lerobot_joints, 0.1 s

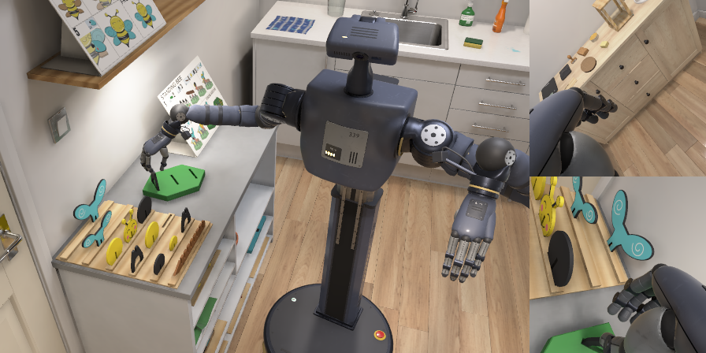R joints -49 24 72 101 67 -60 -22, 133 -679 134, 3 -3 -100, 84 -54 4, 21, tips 15 29 125, 21 65 126, 4 65 125, -12 66 122, -27 68 109. L joints 56 79 -17 125 83 -98 38, 422 358 457, 0 0 -100, -100 0 0, 96, tips 15 12 123, 21 -106 124, 4 -106 125, -13 -107 122, -28 -104 102. Torso joints 791. Base. Camera 1286 347 1223, -71 -36 -60, -46 89 2
{"right_j1.pos": -49.3, "right_j2.pos": 24.1, "right_j3.pos": 71.9, "right_j4.pos": 100.7, "right_j5.pos": 67.3, "right_j6.pos": -60.0, "right_j7.pos": -21.5, "right_grip.pos": 21, "right_thumb_x.pos": 15.3, "right_thumb_y.pos": 29.0, "right_thumb_z.pos": 124.6, "right_index_x.pos": 21.4, "right_index_y.pos": 64.6, "right_index_z.pos": 125.5, "right_middle_x.pos": 4.4, "right_middle_y.pos": 64.6, "right_middle_z.pos": 125.2, "right_ring_x.pos": -12.3, "right_ring_y.pos": 65.7, "right_ring_z.pos": 121.8, "right_little_x.pos": -27.3, "right_little_y.pos": 67.8, "right_little_z.pos": 109.5, "left_j1.pos": 55.8, "left_j2.pos": 78.9, "left_j3.pos": -17.2, "left_j4.pos": 125.3, "left_j5.pos": 82.5, "left_j6.pos": -97.7, "left_j7.pos": 38.2, "left_grip.pos": 100, "left_thumb_x.pos": 15.1, "left_thumb_y.pos": 12.0, "left_thumb_z.pos": 123.1, "left_index_x.pos": 21.1, "left_index_y.pos": -105.7, "left_index_z.pos": 124.2, "left_middle_x.pos": 4.0, "left_middle_y.pos": -106.2, "left_middle_z.pos": 125.3, "left_ring_x.pos": -12.5, "left_ring_y.pos": -106.9, "left_ring_z.pos": 121.5, "left_little_x.pos": -28.1, "left_little_y.pos": -104.4, "left_little_z.pos": 102.2, "t1.pos": 791.4, "forward.pos": 0.0, "left.pos": 0.0, "turn_left.pos": 0.0}

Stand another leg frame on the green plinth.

{"right_j1.pos": -47.1, "right_j2.pos": 20.1, "right_j3.pos": 68.1, "right_j4.pos": 111.6, "right_j5.pos": 52.6, "right_j6.pos": -61.7, "right_j7.pos": -2.4, "right_grip.pos": 22, "right_thumb_x.pos": 15.3, "right_thumb_y.pos": 28.5, "right_thumb_z.pos": 124.6, "right_index_x.pos": 21.4, "right_index_y.pos": 64.9, "right_index_z.pos": 125.5, "right_middle_x.pos": 4.4, "right_middle_y.pos": 64.9, "right_middle_z.pos": 125.2, "right_ring_x.pos": -12.0, "right_ring_y.pos": 66.0, "right_ring_z.pos": 121.7, "right_little_x.pos": -27.2, "right_little_y.pos": 67.3, "right_little_z.pos": 109.5, "left_j1.pos": 56.0, "left_j2.pos": 78.8, "left_j3.pos": -17.3, "left_j4.pos": 125.3, "left_j5.pos": 82.5, "left_j6.pos": -97.8, "left_j7.pos": 38.3, "left_grip.pos": 100, "left_thumb_x.pos": 15.1, "left_thumb_y.pos": 12.0, "left_thumb_z.pos": 123.1, "left_index_x.pos": 21.1, "left_index_y.pos": -105.7, "left_index_z.pos": 124.2, "left_middle_x.pos": 4.0, "left_middle_y.pos": -106.2, "left_middle_z.pos": 125.3, "left_ring_x.pos": -12.5, "left_ring_y.pos": -106.9, "left_ring_z.pos": 121.5, "left_little_x.pos": -28.1, "left_little_y.pos": -104.4, "left_little_z.pos": 102.2, "t1.pos": 791.2, "forward.pos": 0.0, "left.pos": 0.0, "turn_left.pos": 0.0}
